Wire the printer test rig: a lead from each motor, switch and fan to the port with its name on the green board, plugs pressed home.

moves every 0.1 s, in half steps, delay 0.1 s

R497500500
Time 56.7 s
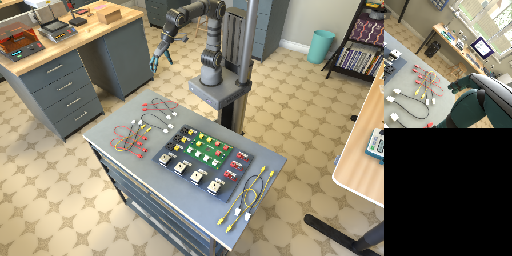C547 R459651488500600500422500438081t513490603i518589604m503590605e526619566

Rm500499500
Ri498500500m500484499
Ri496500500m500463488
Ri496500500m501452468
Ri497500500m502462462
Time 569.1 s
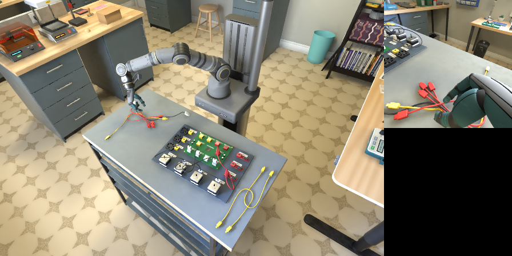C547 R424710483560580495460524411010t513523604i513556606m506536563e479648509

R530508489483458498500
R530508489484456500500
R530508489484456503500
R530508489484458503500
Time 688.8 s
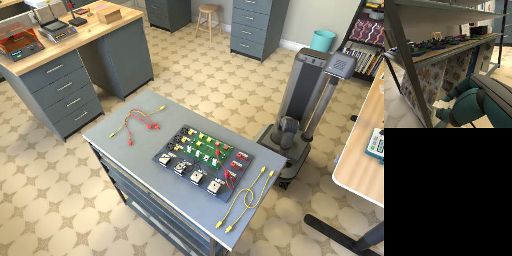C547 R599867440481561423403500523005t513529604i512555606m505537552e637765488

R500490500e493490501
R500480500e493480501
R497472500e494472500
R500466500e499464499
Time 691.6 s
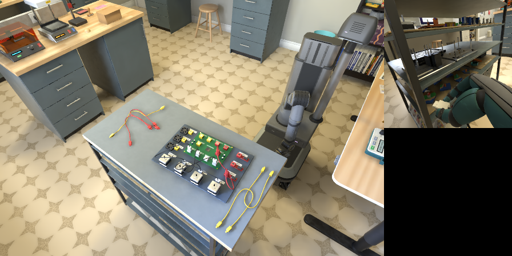C547 R599814440481561423403500523005t513529604i512555606m505537552e636711490

R497452500e499452499
R499448501e500448500
R499450501e500448500
R500448500e501448501
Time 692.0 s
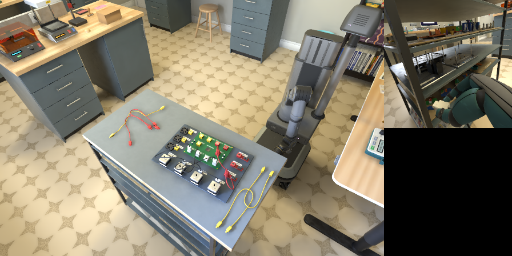C547 R599805440481561423403500523005t513529604i512555606m505537552e636703489

R500452500e500452500
R500452500e500452500
R500452500e500452500
R499450499e500450500
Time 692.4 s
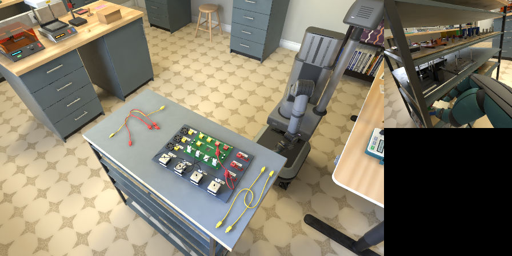C547 R599796440481561423403500523005t513529604i512555606m505537552e636694489

R499450499e500450500
R499452501e499452499
R499452501e500450500
R499450501e500450500
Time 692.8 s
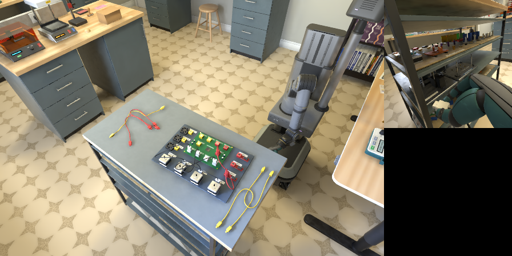C547 R599788440481561423403500523005t513529604i512555606m505537552e636685489

R500448500e501448501
R500450500e500450500
R500450500e500450500
R499452501e499450499
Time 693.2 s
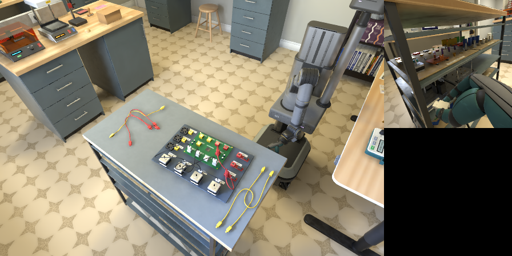C547 R599779440481561423403500523005t513529604i512555606m505537552e636676489

R499454501e499452496
R499460501e497458492
R499468499e497466492
R499476499e499476496
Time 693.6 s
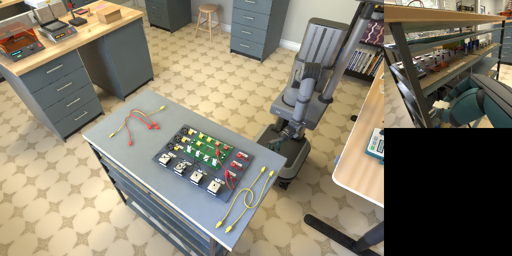C547 R599770440481561423403500523005t513529604i512555606m505537552e636667488

R500484500e500484500
hold
R499496501
hold
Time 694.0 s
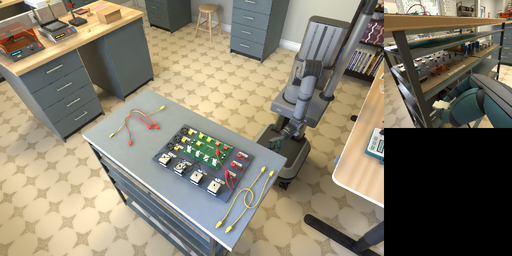C547 R599767440481561423403500523005t513529604i512555606m505537552e636665488

hold
hold
hold
hold
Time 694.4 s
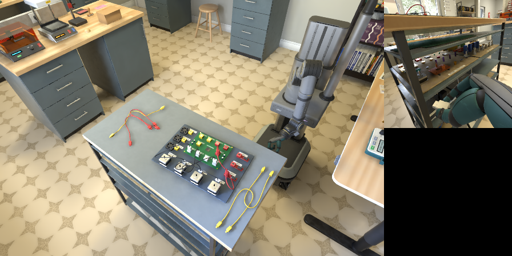C547 R599767440481561423403500523005t513529604i512555606m505537552e636665488

hold
hold
hold
hold
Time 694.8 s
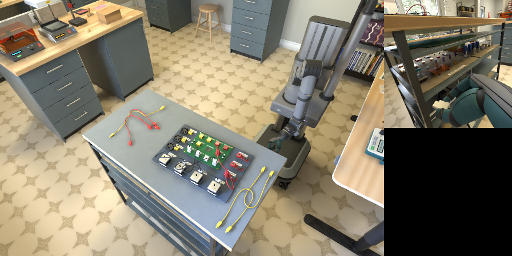C547 R599767440481561423403500523005t513529604i512555606m505537552e636665488

hold
hold
hold
hold
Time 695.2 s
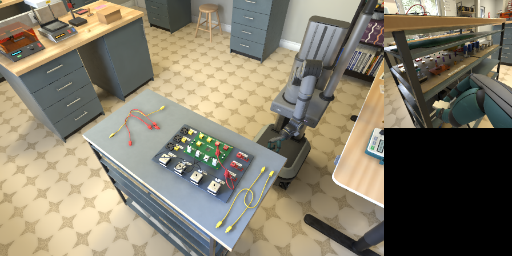C547 R599767440481561423403500523005t513529604i512555606m505537552e636665488

hold
hold
hold
hold
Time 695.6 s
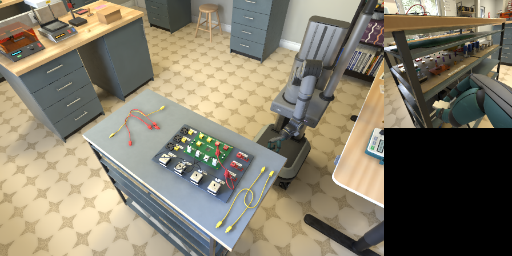C547 R599767440481561423403500523005t513529604i512555606m505537552e636665488

hold
hold
hold
hold
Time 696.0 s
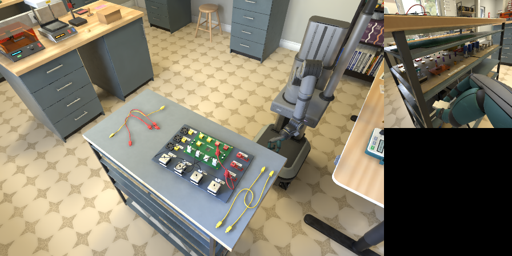C547 R599767440481561423403500523005t513529604i512555606m505537552e636665488

hold
hold
R500496500
R500488500e500488500
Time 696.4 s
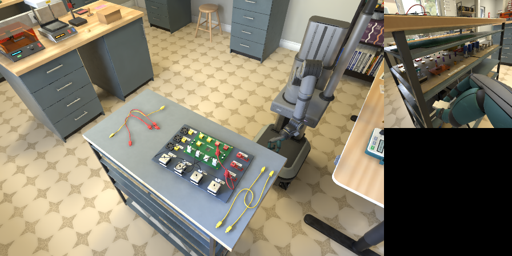C547 R599767440481561423403500523005t513529604i512555606m505537552e636665488

R500472500e500472500
R499454501e501454501
R499440501e501442507
R499440501e501440507
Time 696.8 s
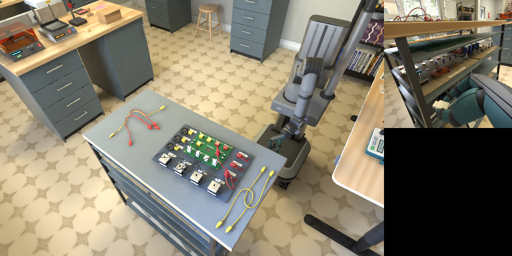C547 R599763440481561423403500523005t513529604i512555606m505537552e636661488

R499442501e501444504
R499446499e501448501
R499450499e500450500
R499452499e499452499
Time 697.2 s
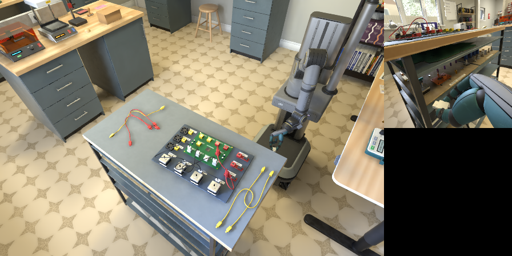C547 R599751440481561423403500523005t513529604i512555606m505537552e636648489

R499456501e499454496
R499464501e497462492
R499480501e497478492
hold
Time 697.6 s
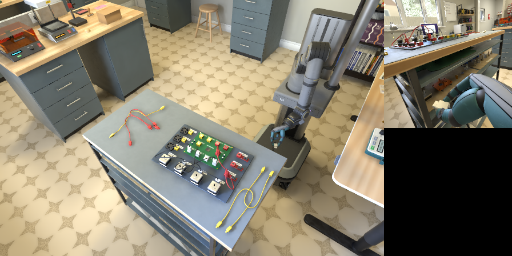C547 R599745440481561423403500523005t513529604i512555606m505537552e636642489

hold
hold
hold
R500498500
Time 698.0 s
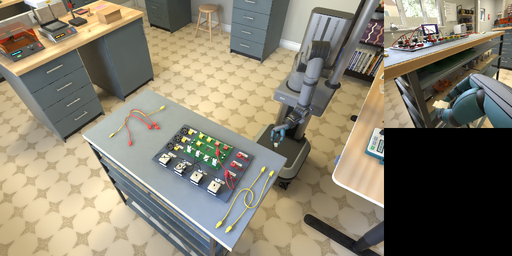C547 R599744440481561423403500523005t513529604i512555606m505537552e636641488

hold
hold
hold
hold
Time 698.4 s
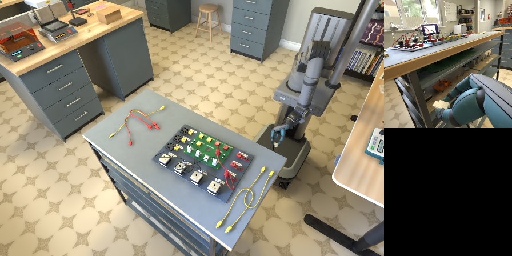C547 R599744440481561423403500523005t513529604i512555606m505537552e636641488

Re527498493
Re551500485
Re572502481
Re576506482
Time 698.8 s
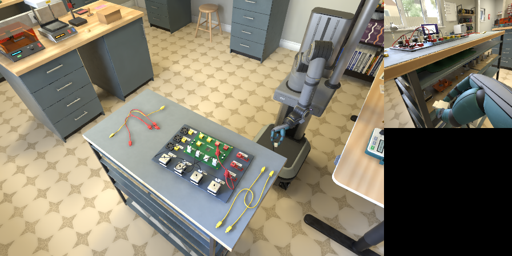C547 R599744440482561423403500523005t513529604i512555606m505537552e640641487

Re579510482
Re580514484
Re580520487
Re583526489
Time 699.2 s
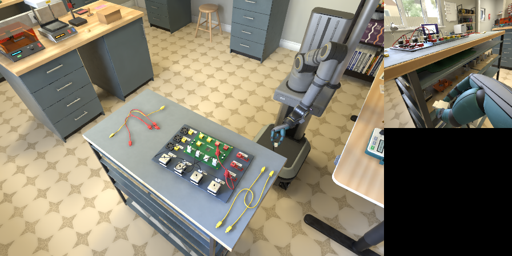C547 R599744440482561423403500523005t513529604i512555606m505537552e657644483

Re583532492
R497494500e578528498
R493478499500502500500e550506509
R487456499500504497500e523476525
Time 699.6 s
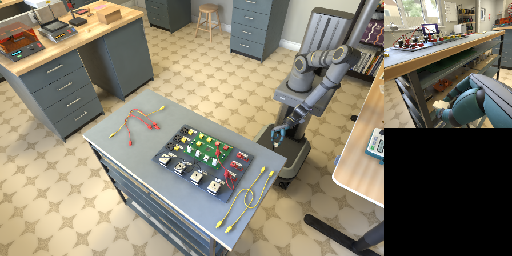C547 R599743440482561423403500523005t513529604i512555606m505537552e669648483

R477424497500506497500
R470398496501508496500
R466382497503508497500
R466378497503508494500
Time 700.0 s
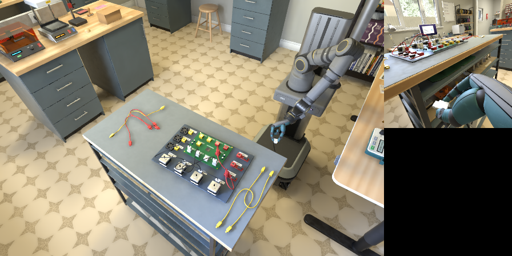C547 R596732439480562424403501526005t513529604i512555606m505537552e670640489

R465378499501508496500t501510497i502489497
R463380497501508496500t501512496i502488496e553488552
R463378497501508496500t501514496i503486496e588528519
R465374493501508496500t501515495i502485495e602560491
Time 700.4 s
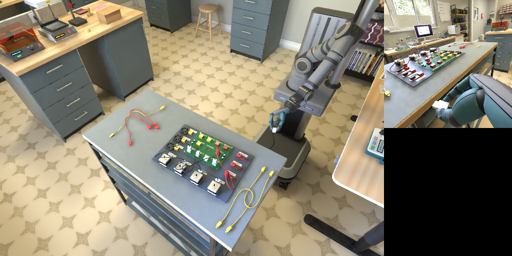C547 R589709439478564427405504531004t513529604i513554605m505537552e677632504

R466368492500508497500t501517493i502483494e585568474
R467370493500508497500t501518493i502482494e552558470
R469372495500506497500e522538472
R470376496501506496500e498520476
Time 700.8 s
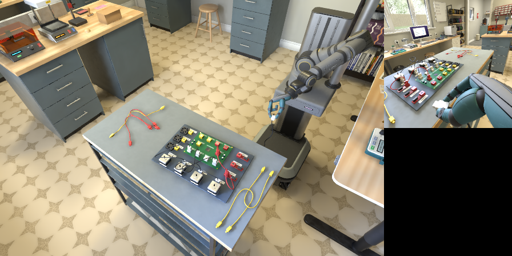C547 R584688438477565428407506535004t513530604i512554605m505537552e687641500

R470374496501506496500
R470374496501506496500
R470374496500506497500
R472376495500506497500
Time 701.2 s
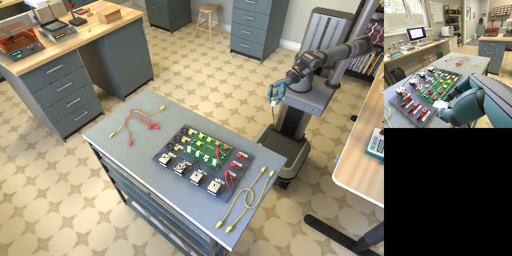C547 R580666437476566429408508539004t513530604i512554606m505537552e686643496

R470376493500506497500
R470374493500506497500
R469374495500506497500
R470374496500506497500
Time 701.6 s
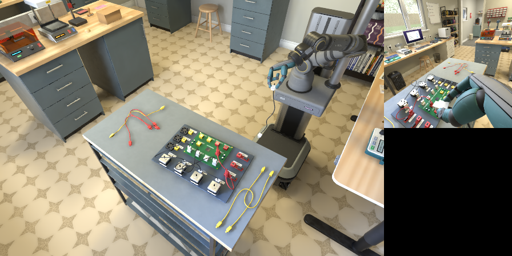C547 R575644436475567430410510542004t513530604i512555606m505537552e676640493

R472376495500506497500
R473382493500504497500
R477402495500502497500
R483428497499502499500t503517494
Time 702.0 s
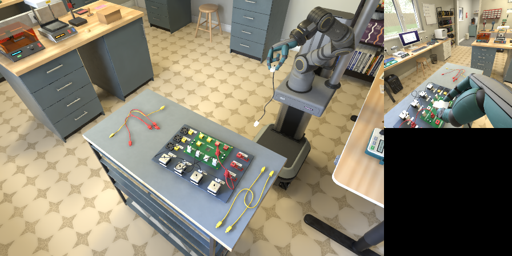C547 R570622435473569432412511546004t513530604i512555606m505537552e659635492

R493460499
hold
Rt502514495i503484495
Rt501509497i502490497
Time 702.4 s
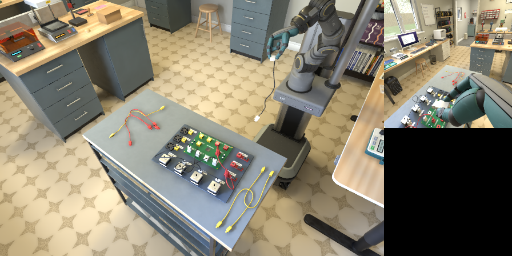C547 R568613434473569432413512547004t513530604i512555606m505537552e647634493

Rt500507498i501491498
hold
hold
R496498501
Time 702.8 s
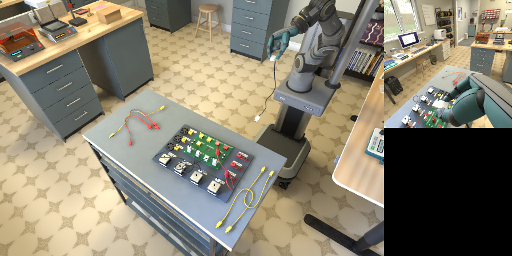C547 R568613434473568432412512547005t513529604i512555606m505537552e647634493

hold
hold
hold
hold
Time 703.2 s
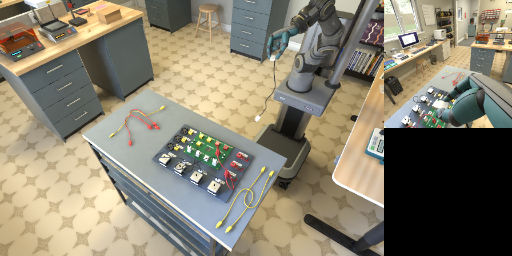C547 R568613434473568432412512547005t513529604i512555606m505537552e646634493

E504491
E514471
E524449
E528441
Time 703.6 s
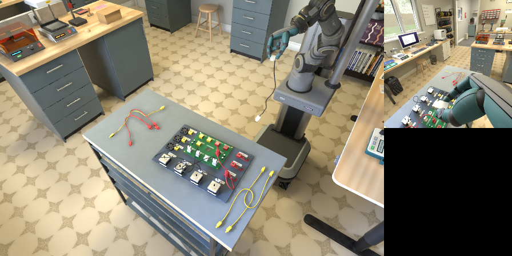C547 R568613434473568432412512547005t513529604i512555606m505537552e646634493

E522454
hold
hold
hold
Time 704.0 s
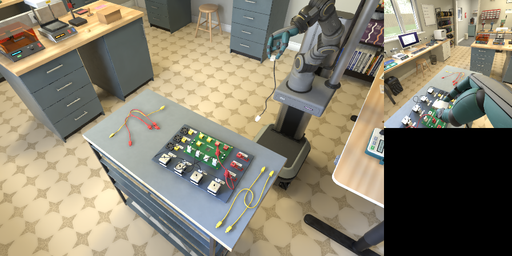C547 R568613434473568432412512547005t513529604i512555606m505537552e646634493

hold
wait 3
B502496500
B505488500
B508478500
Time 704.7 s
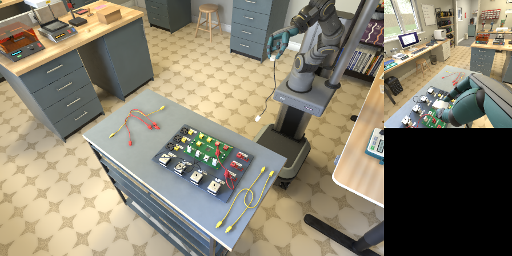C547 R568612434473568432412512547005t513529604i512555606m505537552e646634493

B512469500
B516460500
B519452500
B521445499
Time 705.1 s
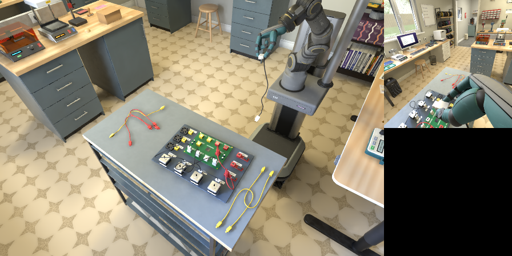C547 R556612438473568432412512547005t513529604i512555606m505537552e634634497

B523440499
B525436500
B527433500
B527431500
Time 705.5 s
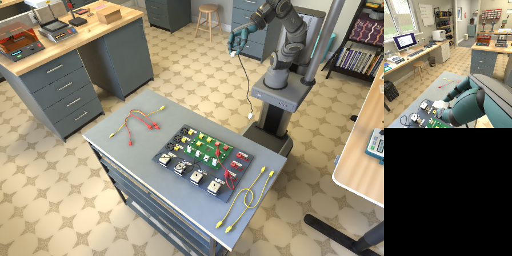C547 R531613446473568432412512547005t513529604i512555606m505537552e610634505

B527432499
R498500501 B526434499
B525437500
B523441500
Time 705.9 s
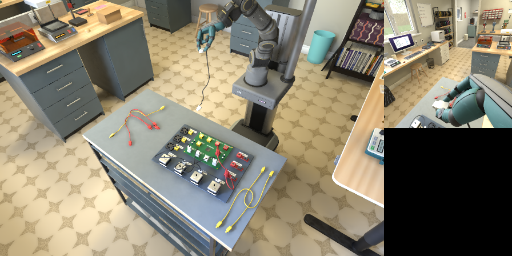C547 R503613455473568432413512547005t513529604i512555606m505537552e581634513

B520447500
B518454500
B515462500
B511471500
